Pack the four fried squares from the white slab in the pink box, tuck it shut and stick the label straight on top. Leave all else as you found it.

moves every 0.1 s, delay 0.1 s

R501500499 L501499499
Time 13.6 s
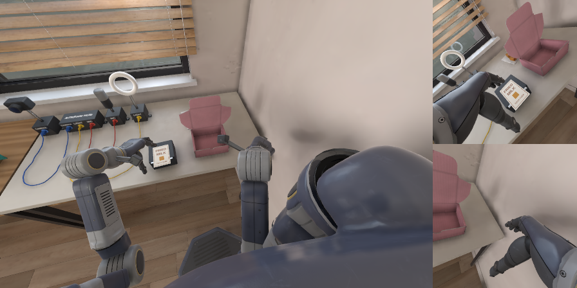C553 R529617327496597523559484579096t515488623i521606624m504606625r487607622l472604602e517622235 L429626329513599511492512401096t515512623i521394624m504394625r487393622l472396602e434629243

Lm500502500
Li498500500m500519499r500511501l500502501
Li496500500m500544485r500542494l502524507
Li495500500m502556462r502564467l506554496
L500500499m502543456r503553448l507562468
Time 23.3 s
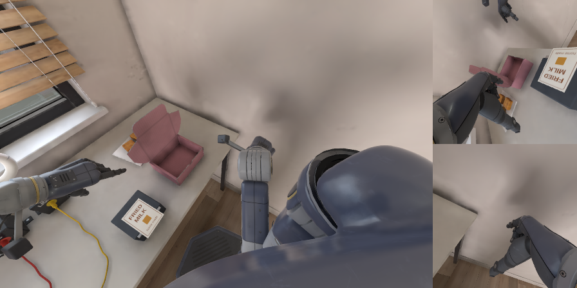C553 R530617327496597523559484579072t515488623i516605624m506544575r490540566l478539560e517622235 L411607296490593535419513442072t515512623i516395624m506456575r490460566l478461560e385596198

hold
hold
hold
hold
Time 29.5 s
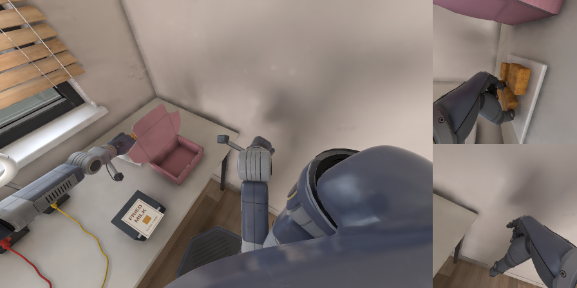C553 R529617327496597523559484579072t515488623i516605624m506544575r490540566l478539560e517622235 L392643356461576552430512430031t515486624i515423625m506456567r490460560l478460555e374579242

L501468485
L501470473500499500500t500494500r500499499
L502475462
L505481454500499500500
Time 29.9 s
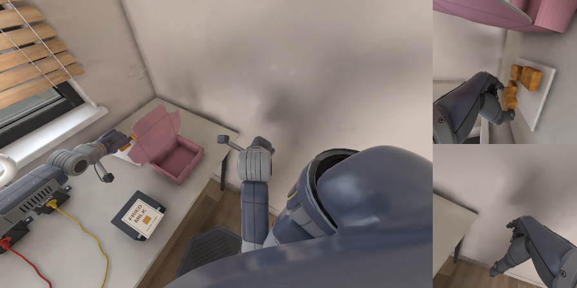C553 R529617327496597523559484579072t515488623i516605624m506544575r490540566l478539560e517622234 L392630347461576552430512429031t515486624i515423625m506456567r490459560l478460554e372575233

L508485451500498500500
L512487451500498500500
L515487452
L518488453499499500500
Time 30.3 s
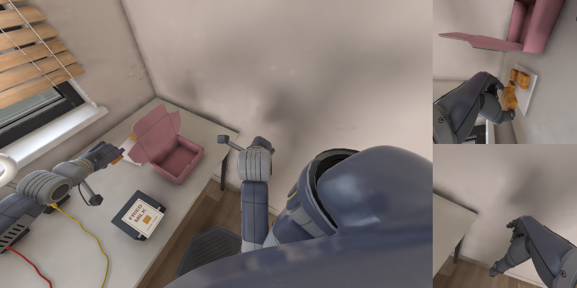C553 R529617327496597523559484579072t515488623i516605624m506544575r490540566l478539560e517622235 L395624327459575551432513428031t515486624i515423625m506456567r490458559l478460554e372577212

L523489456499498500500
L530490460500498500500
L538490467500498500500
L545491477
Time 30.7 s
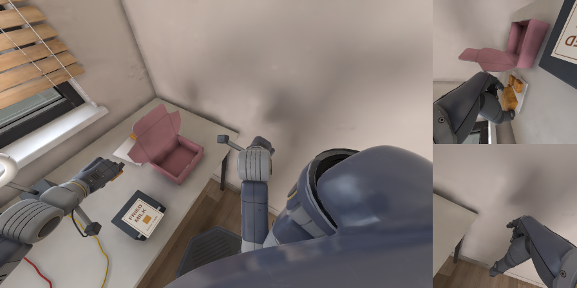C553 R529617327496597523559484579072t515488623i516605624m506544575r490540566l478539560e517622235 L406619308458575550434512426031t515486624i515423625m506456567r490458559l478460554e379581194

L549492491499499500500
L550494504499498500500
L549497515500498500500
L546500523500498500500
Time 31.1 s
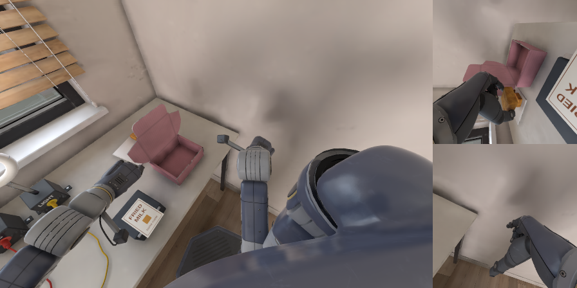C553 R529617327496597523559484579072t515488623i516605624m506544575r490540566l478539560e517622235 L423616305457576549436512425031t515486624i515423625m506456567r490458559l478460554e385598200

L541503530
L535506536500499500500
L529509540500498500500
L524511543e516505549
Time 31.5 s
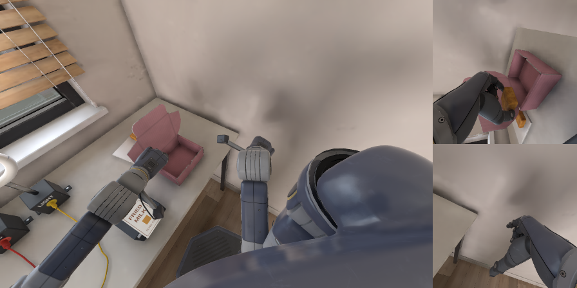C553 R529617327496597523559484579072t515488623i516605624m506544575r490540566l478539560e517622235 L441618318456576548438512423031t515486624i515423625m506456567r490458559l478460554e394614228

L519513545e511498542
L515515546501499500500e511495537
L513516546e511494534
L511513540e509493529
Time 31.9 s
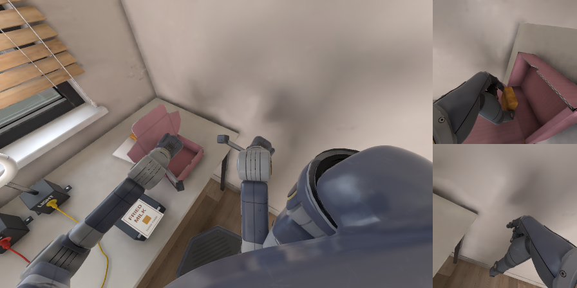C553 R529617327496597523559484579072t515488623i516605624m506544575r490540566l478539560e517622235 L449624337454576546440511421031t515486624i515423625m506456567r490458559l478460554e401614247

L506507523501500500500e505495516
L501501508
hold
hold
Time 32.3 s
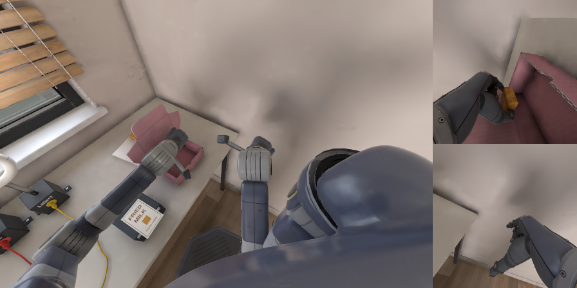C553 R529617327496597523559484579072t515488623i516605624m506544575r490540566l478539560e517622234 L452628348454576545441512420031t515486624i515423625m506456567r490458559l478460554e403612255

hold
hold
L501499499501500501500
L501500499
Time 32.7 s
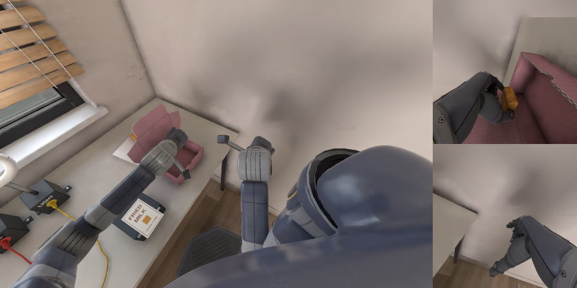C553 R529617327496597523559484579072t515488623i516605624m506544575r490540566l478539560e517622235 L452628349454576546440512421031t515486624i515423625m506456567r490458559l478460554e403612255

L501511499
L501526499500499500500
L501531499500498500500
L501527500
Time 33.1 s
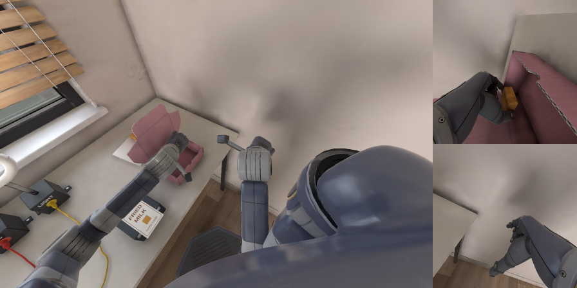C553 R529617327496597523559484579072t515488623i516605624m506544575r490540566l478539560e517622235 L452633349453576546441512420031t515486624i515423625m506456567r490458559l478460554e405615253

L501522500
L500518499i501505500
L500511499t500497500i501502500e500502497
Lt500501500i500499500
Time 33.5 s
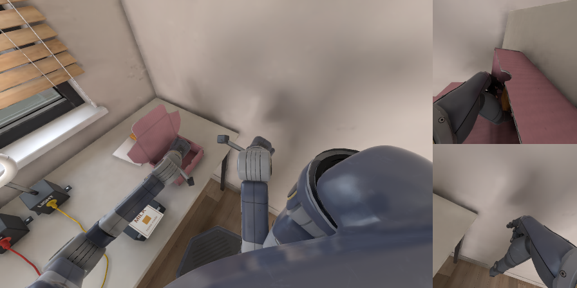C553 R529617327496597523559484579072t515488623i516605624m506544575r490540566l478539560e517622235 L452644349453576545442512419031t515486624i515423625m506456567r490458559l478460554e408618249

L500500499t500502500i500498500
Lt500503500i499498500
L501499499t500502500
Lt500501500
Li500499500m500500503r500500502l500500502
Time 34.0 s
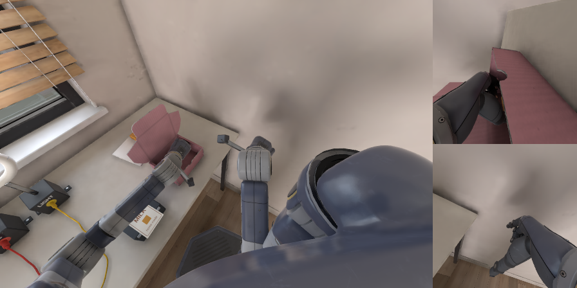C553 R529617327496597523559484579072t515488623i516605624m506544575r490540566l478539560e517622235 L452645349453576545442512420035t515488624i515421625m506456567r490458559l478460554e407618248

Lt500499500m500500505r500500503l500500503
Lm500500506r500499503
Lr500500502
Lm500500503r500500502l500500502
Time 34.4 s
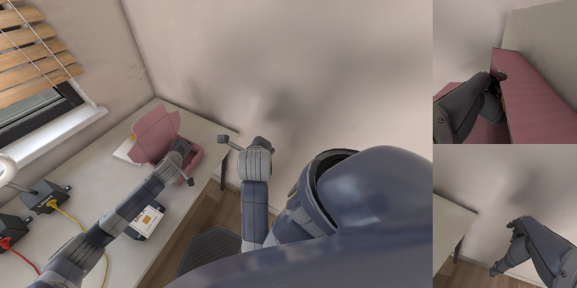C553 R529617327496597523559484579072t515488623i516605624m506544575r490540566l478539560e517622235 L452645349453576545442512420035t515488624i515420625m506456572r490458562l478460557e407618249

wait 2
L500500499r500501501
Ll501501501
L500499499r500501501
Lr500501501
Lr500501501
L500495499
L500483499r500500501
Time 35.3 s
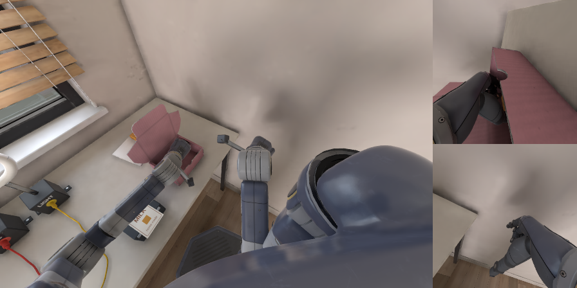C553 R529617327496597523559484579072t515488623i516605624m506544575r490540566l478539560e517622235 L452645349453576545442512420035t515488624i515420625m506456574r490460565l479461559e407618248

L500470498t500502500i501497500
L498459495500500499500
L494458487499499498500t500505500i500494500e488488507
L487470473498499497500t500506500i500494500e487496488
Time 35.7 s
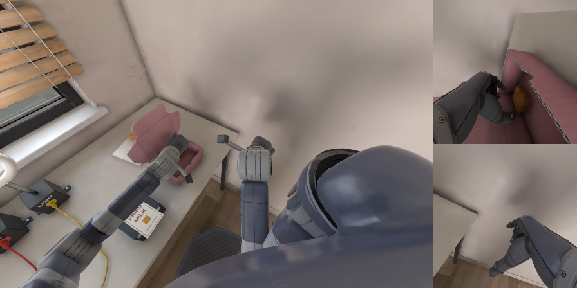C553 R529617327496597523559484579072t515488623i516605624m506544575r490540566l478539560e517622235 L451633348453576545442512420037t515489624i515418625m506456574r490460566l479461559e405615251

L480484461498498496500e488505468
L477491455498498496500
L476494455497498496500
L475495456497498495500
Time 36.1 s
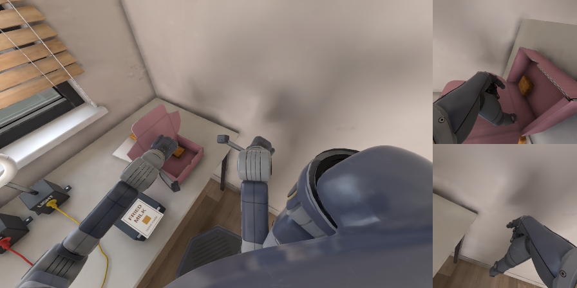C553 R529617327496597522559484579072t515488623i516605624m506544575r490540566l478539560e517622235 L444624333457579543444514418045t515494625i515412625m506456574r490460566l479461559e400616240

L474497457497498495500e492498446
L472498458497498496500e489489444
L470499460497498495500e488482442
L465501464497497494500
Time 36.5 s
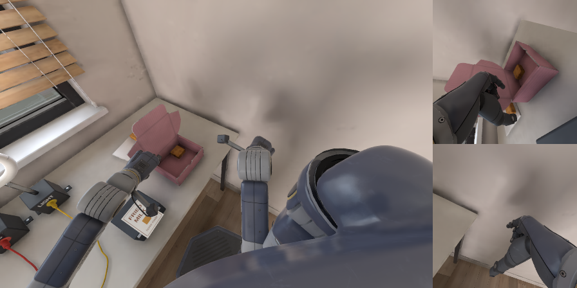C553 R529617327496597523559484579072t515488623i516605624m506544575r490540566l478539560e517622235 L432623314461584539447514416045t515495625i515412625m506456574r490460566l479461559e397615216

L460503472497497495500
L456505486496498495500
L455506502496498494500
L460505521497497493500
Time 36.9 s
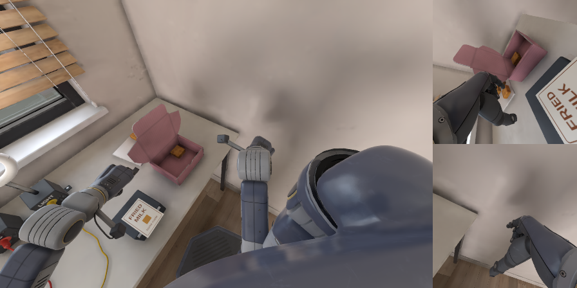C553 R529617327496597523559484579072t515488623i516605624m506544575r490540566l478539560e517622236 L415624303467588534451515414045t515495625i515412625m506456574r490460566l479461559e392603195

L471505536497497494500
L485505545497498495500
L496504549498498495500
L505503550499498495500e489497553
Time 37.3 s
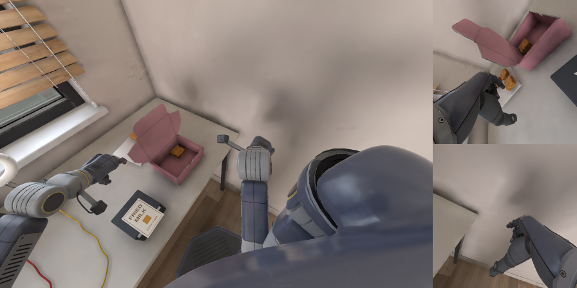C553 R529617327496597523559484579072t515488623i516605624m506544575r490540566l478539560e518622235 L402627316474593528456515411045t515495625i515412625m506456574r490460566l479461559e384599206

L510503549499498496500
L513503548498498496500
L514504541498498497500
L509502523
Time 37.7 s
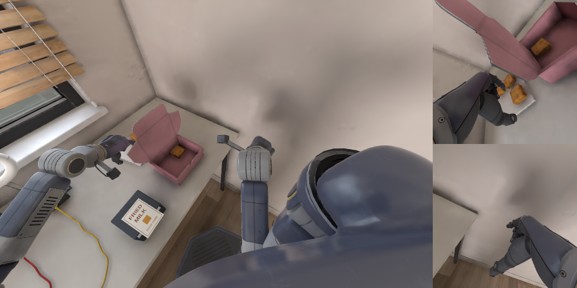C553 R529617327496597523559484579072t515488623i516605624m506544575r490540566l478539560e517622235 L405628338481595524460515410045t515495625i515412625m506456574r490460566l479461559e380597230

L504500506501500500500
hold
L502500498
L501500499500500500500
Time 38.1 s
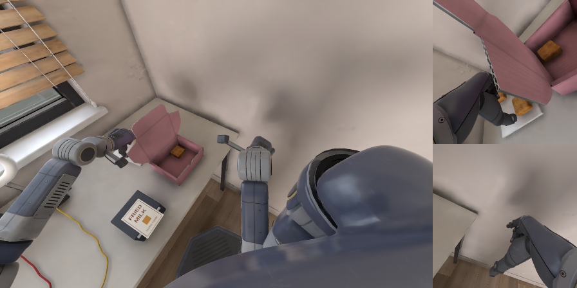C553 R529617327496597523559484579072t515488623i516605624m506544575r490540566l478539560e517622235 L407629344482595524460515409045t515495625i515412625m506456574r490460566l479461559e381597236

hold
L501500500
hold
hold
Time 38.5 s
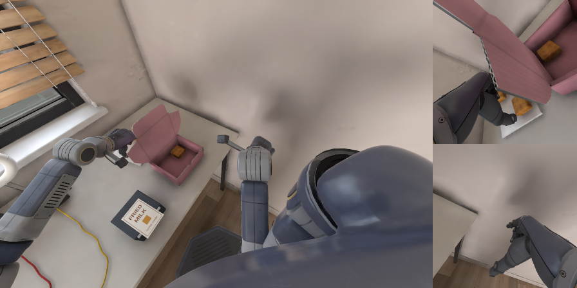C553 R529617327496597523559484579072t515488623i516605624m506544575r490540566l478539560e517622235 L407629344482595524460515409045t515495625i515412625m506456574r490460566l479461559e381597236

L502499499
hold
hold
L500516501
L500531502i500501500e507511498
